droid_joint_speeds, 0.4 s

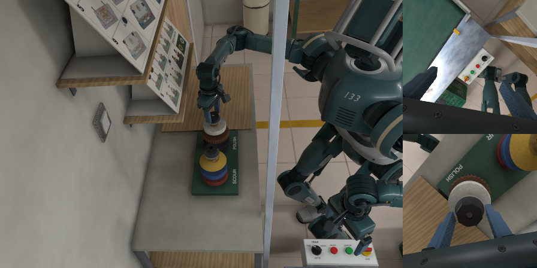R joints 97 49 -85 97 -84 100 -76, 476 -244 996, -1 0 -100, 83 56 0, 53. L joints -14 109 24 120 110 -89 36, 349 360 1012, 0 0 -100, 0 -100 0, 110. Torso joints 346. Base. Camera 768 636 1906, -17 -65 -74, -92 38 -12

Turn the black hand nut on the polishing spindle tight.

[-0.02, -0.01, 0.02, -0.01, -0.01, 0.01, -1.68, 0.52, -0.01, 0.00, 0.00, 0.00, -0.01, 0.01, 0.00, 0.00, 0.003, 0.000, 0.000, 0.000]
